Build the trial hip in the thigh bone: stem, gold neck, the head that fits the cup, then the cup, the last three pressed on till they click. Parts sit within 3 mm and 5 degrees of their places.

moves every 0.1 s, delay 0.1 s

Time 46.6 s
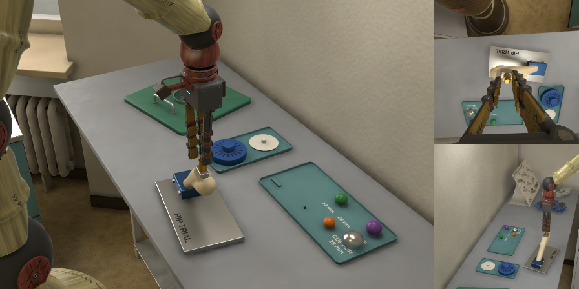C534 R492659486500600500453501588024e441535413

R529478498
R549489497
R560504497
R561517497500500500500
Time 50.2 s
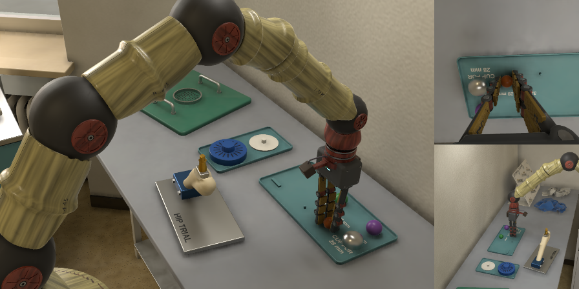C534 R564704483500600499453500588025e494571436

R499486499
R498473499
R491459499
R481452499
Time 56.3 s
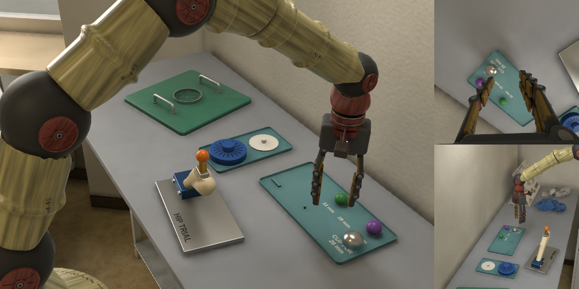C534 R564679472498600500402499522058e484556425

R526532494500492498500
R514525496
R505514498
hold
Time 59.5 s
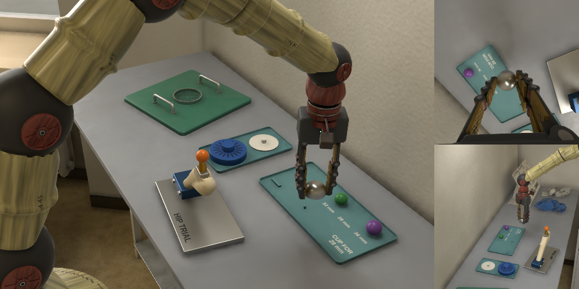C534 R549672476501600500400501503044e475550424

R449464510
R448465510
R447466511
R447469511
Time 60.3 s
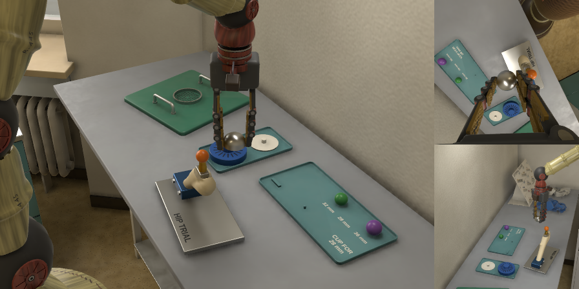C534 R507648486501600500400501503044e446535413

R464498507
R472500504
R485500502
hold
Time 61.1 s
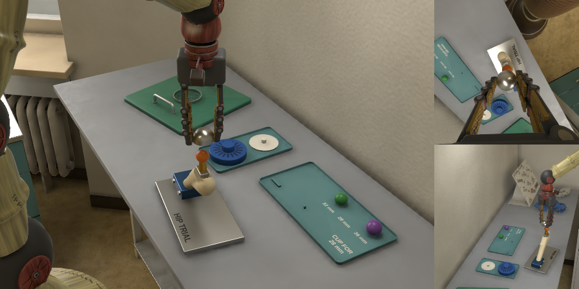C534 R493649489500600500400500503044e439534411

R498514488
R499513494
R499514497
R499513498
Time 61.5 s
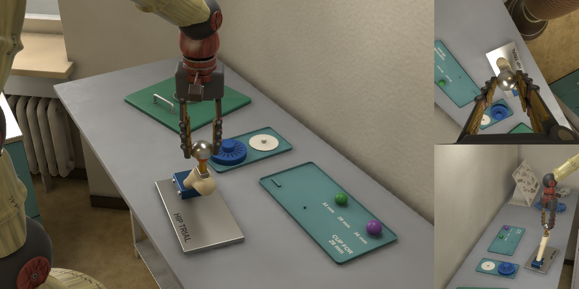C534 R492655486500600500400500503044e439534411

R499511498
R499510497
R499511498
hold
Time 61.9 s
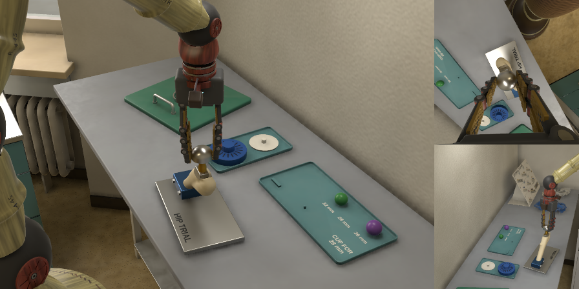C534 R492657486501600501400501503044e440535412

hold
hold
R499504498
R499499498500500500510
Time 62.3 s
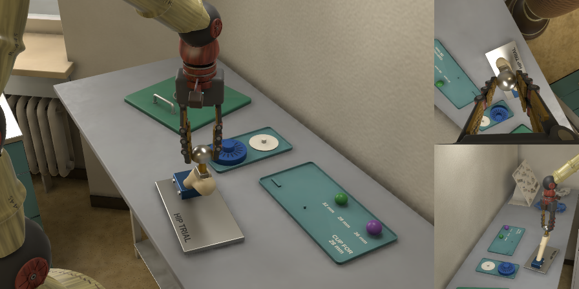C534 R492658486500600500400500503044e441535412

R499498498500500500507
hold
hold
hold
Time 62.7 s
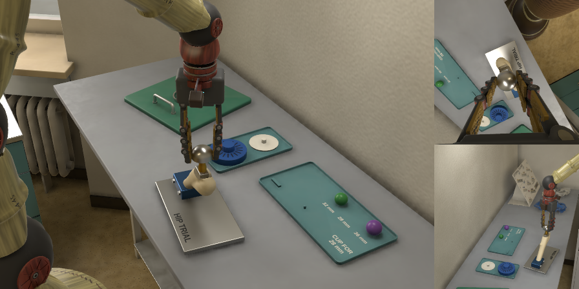C534 R492658486500600500400500503044e440535412

hold
R500496498
R500488498
R500480499
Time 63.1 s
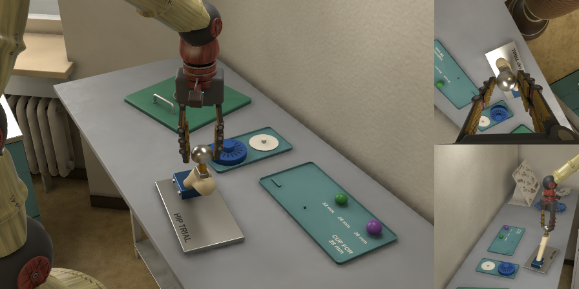C534 R492657486500600500400500503051e440535412

R499484499
R499493498
hold
R500499499500500500485
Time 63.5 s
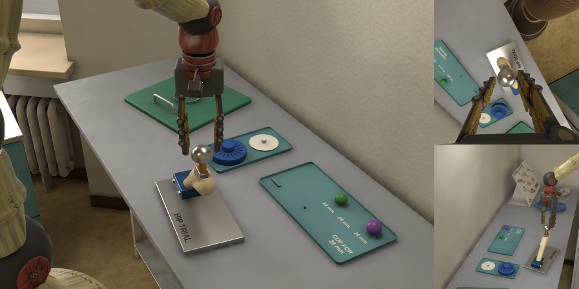C534 R492652486500600500400500503051e439534410

hold
hold
hold
hold
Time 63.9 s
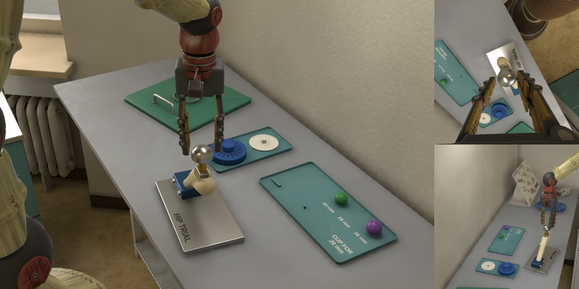C534 R492652486500600500400500503051e439534410

hold
hold
hold
hold
R499504498
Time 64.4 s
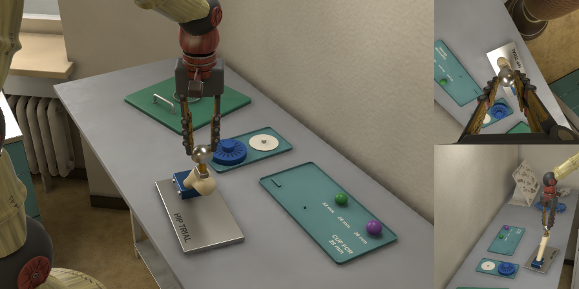C534 R492652486500600500400500503036e439534410

R499510498
R499513498
R499518497
R499519498
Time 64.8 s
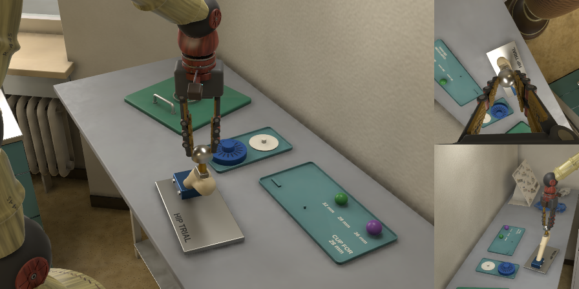C534 R492653486501600501400501503037e439534410

R499518498
hold
hold
R499508498
R500499499499500501523
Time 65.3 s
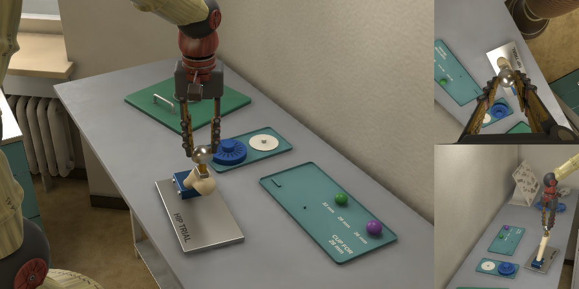C534 R492653486501600501400501503037e440534411

R499486498
R498472497
R493457490
R489451484
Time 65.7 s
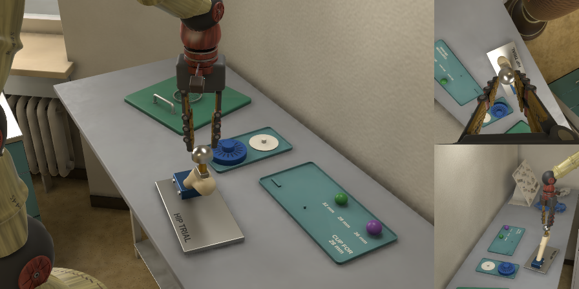C534 R492648486500600500400500503036e438533408

R489458483
R491472486
R495487493
hold
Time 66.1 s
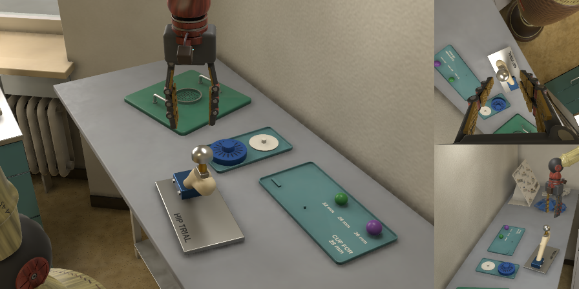C534 R488632480500600501400500503060e431530398

R500499499
hold
hold
hold
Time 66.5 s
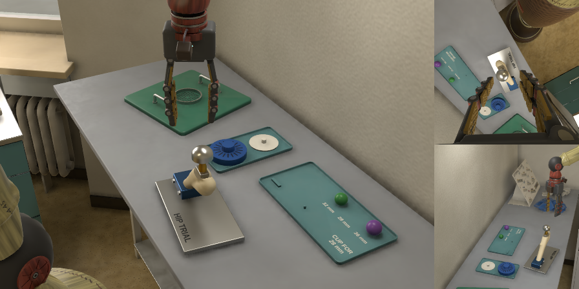C534 R488631480500600500400500503060e430530398

R499498498
R499498498
hold
hold
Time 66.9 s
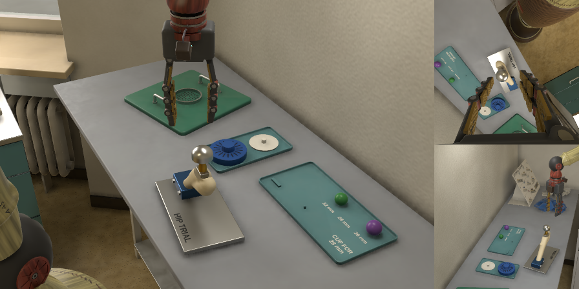C534 R487631479500600500400500503060e430530397

R499499498
hold
hold
hold
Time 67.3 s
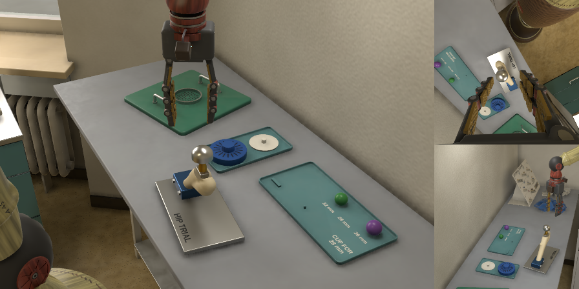C534 R487631479500600500400500503060e430530397

hold
hold
hold
hold
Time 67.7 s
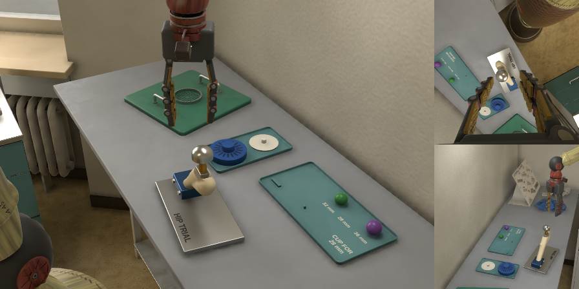C534 R487631479500600500400500503061e430530397

done
